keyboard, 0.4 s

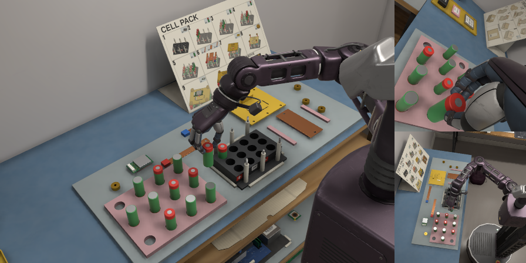R -4 677 743, 0 100 0, -93 0 -37, 19, tips 13 24 104, 20 56 105, 5 56 105, -8 35 48, -18 35 43. Base. Camera 1708, -3 65 76, 100 4 0

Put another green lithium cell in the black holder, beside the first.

> d47 f35 w53 x15 ring -1 1 -1
